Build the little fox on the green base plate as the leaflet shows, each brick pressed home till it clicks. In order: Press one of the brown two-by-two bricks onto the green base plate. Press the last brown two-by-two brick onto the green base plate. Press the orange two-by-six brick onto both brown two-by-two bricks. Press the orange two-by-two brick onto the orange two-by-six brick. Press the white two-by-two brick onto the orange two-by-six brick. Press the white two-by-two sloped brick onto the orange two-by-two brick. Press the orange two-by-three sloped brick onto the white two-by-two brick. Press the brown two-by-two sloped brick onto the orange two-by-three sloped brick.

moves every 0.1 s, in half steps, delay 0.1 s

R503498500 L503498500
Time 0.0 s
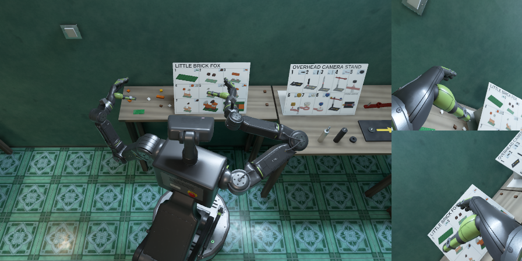C558 R528752475431514571572501570096t515488623i521606624m504606625r487607622l472604602e613768410 L416776493586525545539526412096t515512623i521394624m504394625r487393622l472396602e402843433

Lm500502500
Li498500500m500519499r500511501l500502501
Li496500500m500544485r500542494l502524507
Li495500500m502555462r502563467l506554496
Lm502541456r503551448l507561468
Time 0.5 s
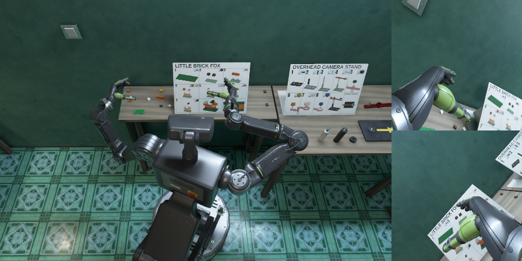C558 R528751475431514571572501570096t515488623i521606624m504606625r487607622l472604602e613768410 L416776493586525545539526412080t515512623i517394624m504439609r488437613l474423609e402843433

Li498500500m502518469l505539455
Ll501511465
Lm500501494l500499484
Lm500500495r500499495l500499494
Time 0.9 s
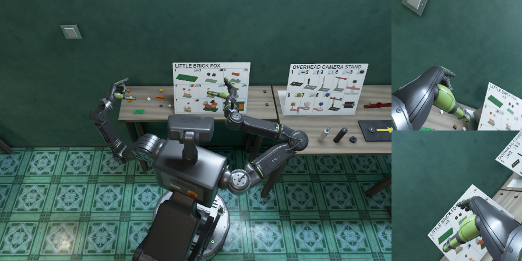C558 R528751475431514571572501570096t515488623i521606624m504606625r487607622l472604602e613768410 L416776493586525545539526412072t515512623i516395624m506457578r490461571l478462564e402843433

Rm500498500
Ri498500500m500481499r500489501l500498501
Ri496500500m500456485r500458494l502476507
Ri495500500m502445462r502437467l506446496
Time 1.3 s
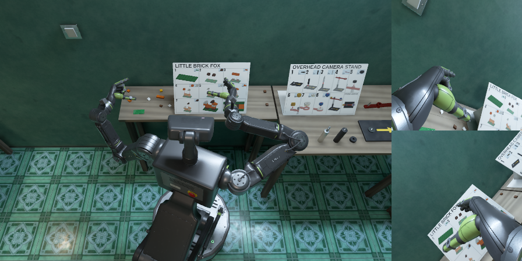C558 R528751475431514571572501570096t515488623i520606624m504594625r487599622l472602603e613768410 L416776493586525545539526412072t515512623i515395624m506457574r490460566l478461560e402843433

Rm502459456r503449447l507439468
Ri498500500m502482469r502477457l505461455
Rl501489465
Rm500499494r500500496l500500486
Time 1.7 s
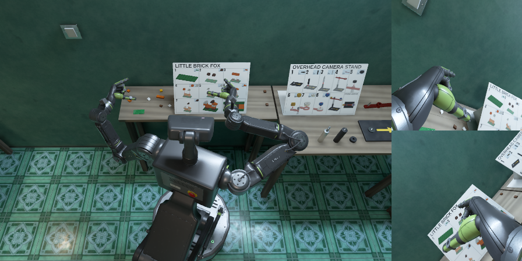C558 R528751475431514571572501570071t515488623i516605624m506544580r490539572l479537570e613768410 L416776493586525545539526412072t515512623i515395624m506457574r490460566l478461560e402843433

Rm500500495r500500498l501500497
R501500498r500500498l501500498
R501504498497498503500r500500498
R498508499495496506500r500500498
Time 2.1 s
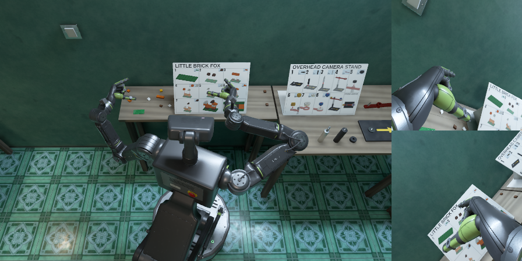C558 R528752475431514571572502570072t515488623i515605624m506543574r490539569l479538562e613768410 L416776493586525545539526412072t515512623i515395624m506457574r490460566l478461560e402843433

R497512497491494508500r500500498l500500498
R495516496487492513500
R494520495483492517500e509506492
R491522492481490520500r500501499l500501499e508504491
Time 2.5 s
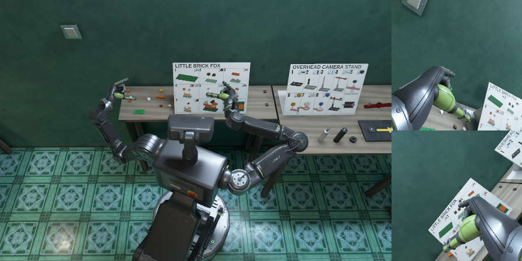C558 R527755475426514566567513573072t515488623i515605624m506543574r490539567l479538560e614770410 L416776493586525545539526412072t515512623i515395624m506457574r490460566l478461560e402843433

R489526488476486522500e509512489
R486528486471484528500e510520491
R484528482469484534500e509520489
R482526477467484537500e510520488
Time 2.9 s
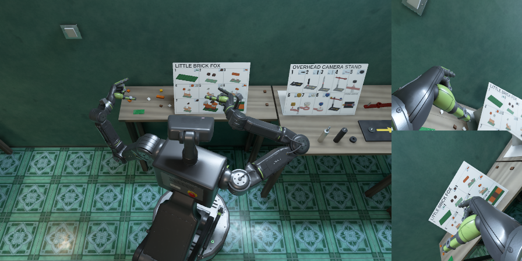C558 R523760472418510556555538574072t515488623i515605624m506543574r490540566l479539559e616772408 L416776493586525545539526412072t515512623i515395624m506457574r490460566l478461560e402843433

R482522472464482540500e511520483
R482518469459482546500e513524482
R483512465457482552500e512526479
R482502462454484555500e512524479
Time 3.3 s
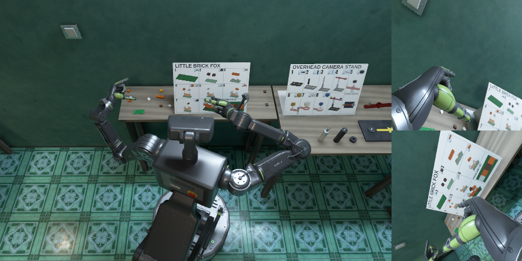C558 R518765465410497544528572563072t515488623i515606624m506543574r490540566l479539559e618777404 L416776493586525545539526412072t515512623i515395624m506457574r490460566l478461560e402843433

R485492462450484560500e512528479
R489484463446486565500e514528477
R498474465447488567500e514528470
R506464468444488571500e511528471
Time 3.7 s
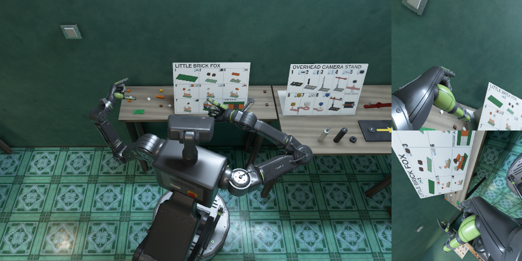C558 R515762457413471541484594532072t515488623i515606624m506543574r490540566l479539559e621783400 L416776493586525545539526412072t515512623i515395624m506457574r490460566l478461560e402843433

R513454475441490574500e510530472
R524450484439492577500e510530469
R535446493438492578500e508526468
R547446503436494580500e507524467
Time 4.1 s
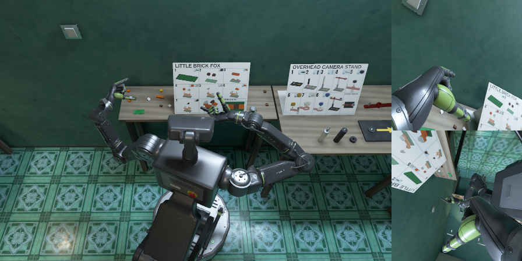C558 R519751453433449554435575489072t515488623i515606624m506543574r490540566l479539559e623788393 L416776493586525545539526412072t515512623i515395624m506457574r490460566l478461560e402843433

R558448512434496580500e506524468
R569454521432498582500e507528467
R576464527432500582500e505524465
R584476536433502584500e505518463
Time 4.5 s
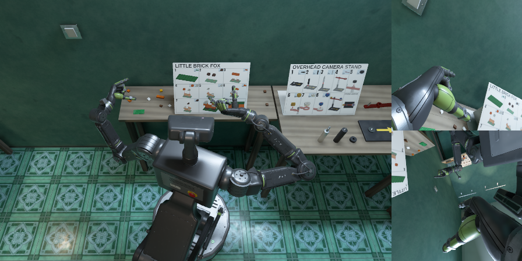C558 R533741457462452579408513464072t515488623i515606624m506543574r490540566l479539559e625793386 L416776493586525545539526412072t515512623i515395624m506457574r490460566l478461560e402843433

R589490540434502583500
R592506543434504580500
R593518541434504580500
R592532540435506578500
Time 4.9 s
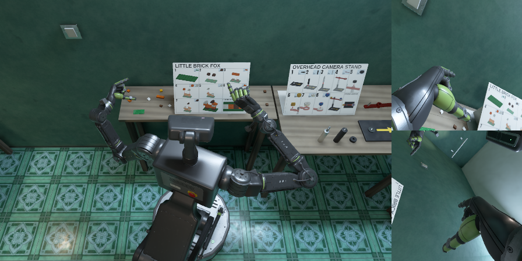C558 R556742467487487598425436481072t515488623i515606624m506543574r490540566l479539559e626797375 L416776493586525545539526412072t515512623i515395624m506457574r490460566l478461560e402843433

R586544535436506574500e502508463
R579554530438508571500e501506467
R572564523438508568500e501504467
R563572516439508567500e500504469
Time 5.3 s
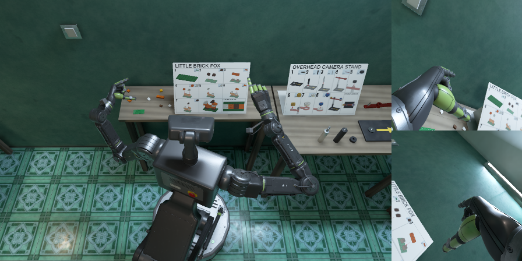C558 R571753473488523597463409517072t515488623i515606624m506543574r490540566l479539559e627798370 L416776493586525545539526412072t515512623i515395624m506457574r490460566l478461560e402843433

R552574507443510562500e499502473
R544576500446510559500e499500473
R535574495448510553500e500496474
R527570489452510548500e499494476
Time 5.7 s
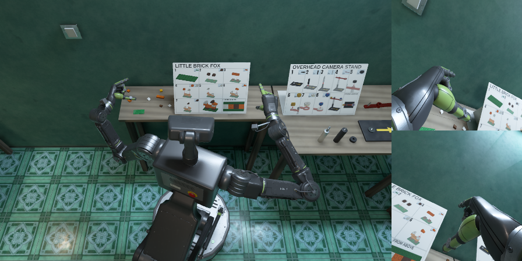C558 R581770474476553581507417556072t515488623i515606624m506543574r490540566l479539559e626799363 L416775493586525545539526412072t515512623i515395624m506457574r490460566l478461560e402843433

R520566483455508545500e499496476
R514562480457508542500e499496479
R508554478461506538500e498496483
R505548478465506533500e500496482
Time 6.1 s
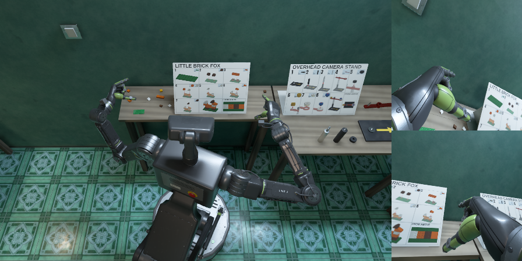C558 R584785469460566563534447577072t515488623i515606624m506543574r490540566l479539559e626798358 L416775493586525545539526412072t515512623i515395624m506457574r490460566l478461560e402843433

R504542477467506527500e500496484
R499534479471504523500e500496490
R498528480476504519500e499496492
R498522483480504517500e499498492
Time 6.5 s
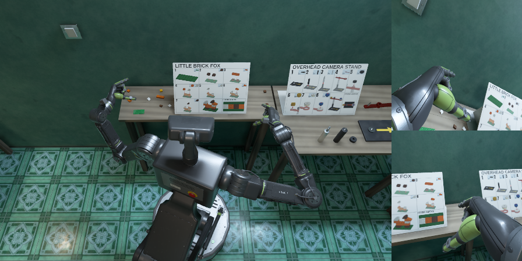C558 R584793464449570549545473585072t515488623i515606624m506543574r490540566l479539559e626797355 L416775493586525545539526412072t515512623i515395624m506457574r490460566l478461560e402843433

R499516489486502514500
R501510493491500508500
R501506496495500503500
hold
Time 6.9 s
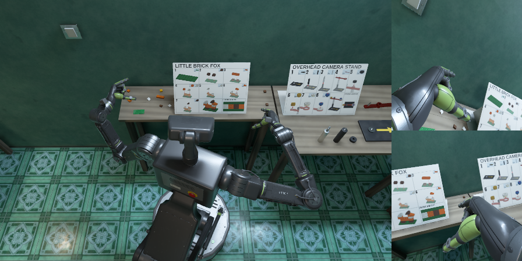C558 R583797461443570543548485586072t515488623i515606624m506543574r490540566l479539559e626796353 L416775493586525545539526412072t515512623i515395624m506457574r490460566l478461560e402843433

hold
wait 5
B501499500
B505490500
R503500503 B512476500
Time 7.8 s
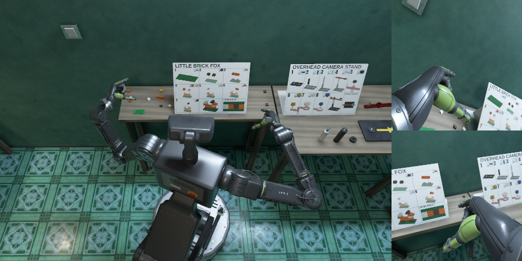C558 R584797461443570543548485586072t515488623i515606624m506543574r490540566l479539559e626796353 L417776493586525545539526412072t515512623i515395624m506457574r490460566l478461560e402843433

R509502502499500502500 B518463500
B522456500
B521457500
R497498500 B517466501
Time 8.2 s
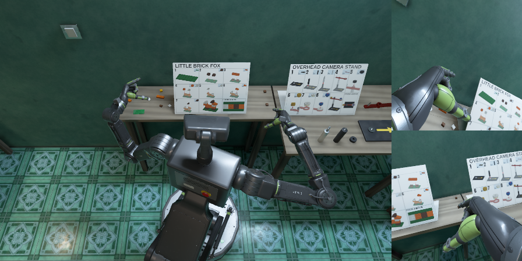C558 R602797462443570543548486586072t515488623i515606624m506543574r490540566l479539559e641796354 L435775493586525545539526412072t515512623i515394624m506457574r490460566l478461560e417843434

B510481501
hold
hold
hold
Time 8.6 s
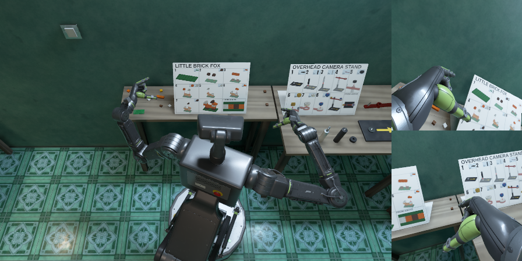C558 R609797463443570543548486587072t515488623i515606624m506543574r490540566l479539559e652797356 L442776494586525545539526412072t515512623i515394624m506457574r490460566l478461560e428843434

hold
hold
L504498501
hold
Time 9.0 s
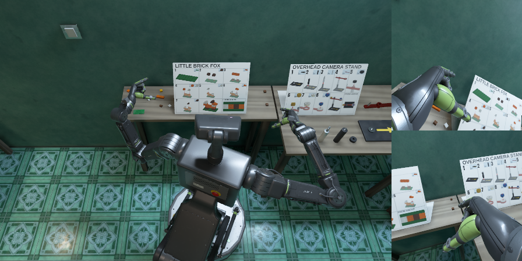C558 R609797463443570543548486587072t515488623i515606624m506543574r490540566l479539559e652796355 L442775494586525545539526412072t515512623i515394624m506457574r490460566l478461560e427843434

hold
hold
hold
Rt500511501i500489501 L516502516499502502500t500489501i500511501
L535506529
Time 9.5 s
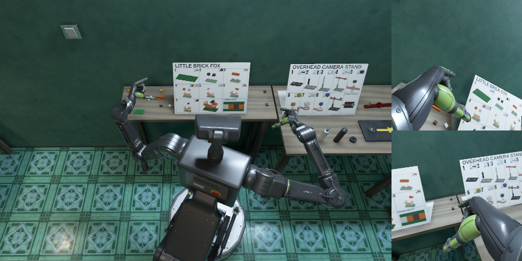C558 R609797463443570543548486587072t515488623i515606624m506543574r490540566l479539559e652796355 L442776494586525545539526412072t515512623i515394624m506457574r490460566l478461560e427843434

Rt500514501i500487501 L562506538496502502500t500486501i500513501
Rt500512500i500487500 L583502541496504502500t500488500i500513500
Rt500513500i500487500 L600496536497504503500t500487500i500513500
Rt500513500i500488500 L606492528497502503500t500487500i500512500
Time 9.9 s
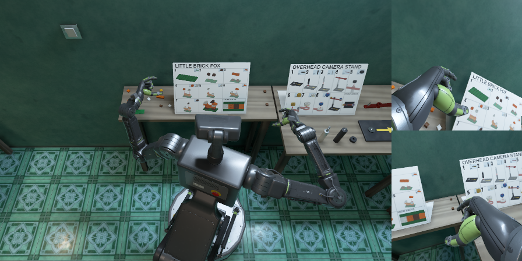C558 R609797463443570543548486587045t515505624i515586625m506543574r490540566l479539559e652796355 L456777502587527542536524410045t515495624i515414625m506457574r490460566l478461560e428843437

Rt500512500i500488500 L611488520496502502500t500488500i500512500
Rt500510500i500488500 L611484514496502502500t500490500i500512500
Rt500509500i500495500 L609484510497502503500t500491500i500505500
Rt500507500i500495500 L609484507497502503500t500493500i500505500e489450561
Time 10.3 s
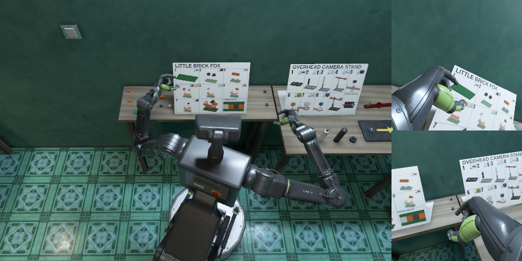C558 R609797463443570543548486587023t515519624i516572625m506543574r490540566l479539559e652796355 L480774506587530540534523409023t515481624i516428625m506457574r490460566l478461560e425836445

Rt500502499i500495499 L611482507496504502500t500498499i500505499r500500499l500500499e491436573
Rt501514496i502481495m500500498r500500498l500500498 L610482505495504503500t501486496i502519495m500500498r500500497l501500498e498422581
Rt500505499i500495499m500501500r500500499l501500500 L607486503495502503500t500495499i500505499m500499500r500500499l500500499e513422584
Rt500499501i499504501m500500501r500500501l500500501 L604488500496502505500t500501501i499496501m500500501r500500501e545436587
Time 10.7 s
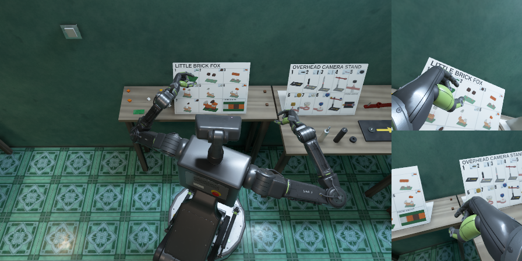C558 R609797463443570543548486587007t516530623i517560623m506543573r490540565l478539558e652796355 L504771507587534536531521407007t516470623i517440623m506457573r490460565l479461559e425821462

Rr500500501 L605490499495502506500l500500501e580454592
L607490500495502506500m500500501
L611492498495502506500
L610494495495502506500
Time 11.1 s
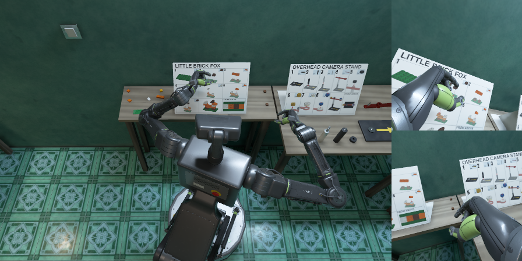C558 R609797463443570543548486587015t515526624i515567625m506543574r490540566l478539560e652796355 L523770507586538534529519406015t515474624i515433625m506457574r490460566l479461560e439814476

L609498494494502508500
L608502496495502509500
L605508496495502509500e598476519
L603512495492504509500e592478511
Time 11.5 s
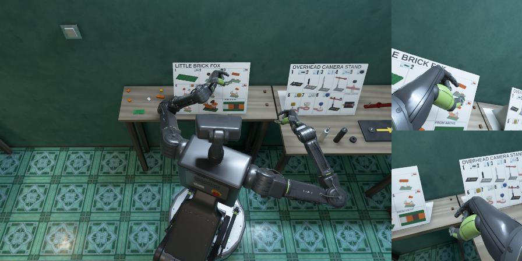C558 R609797463443570543548486587015t515525624i515568625m506543574r490540566l478539560e652796355 L547770506584544532527517405016t515475624i515432625m506456575r490460566l479461560e465810486

L600518492492504509500e584484505
L600526492492502509500
L593534494494502511500
L589542493494502511500e567496488
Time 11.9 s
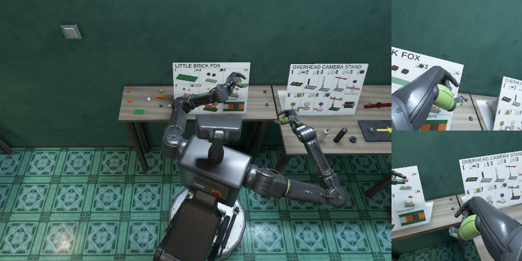C558 R610797463443570543548486587015t515525624i515568625m506543574r490540566l478539560e652796355 L570775505581552527524513404016t515475624i515432625m506456575r490460566l479461560e484806488

L583552494494502511500e548486493
L579560493494502511500e543488492
L573568496493502512500e544498487
L568574497490502512500
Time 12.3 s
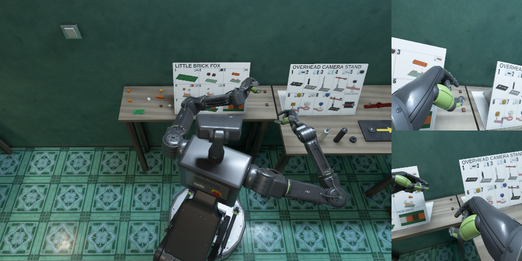C558 R610797463443570543548486587015t515525624i515568625m506543574r490540566l478539560e652796355 L591788503576561523521510403016t515475624i515432625m506456575r490460566l479461560e499804485

L558576499491504511500
L551582501493504512500
L540584508493502515500
L531584513493502515500e520514485
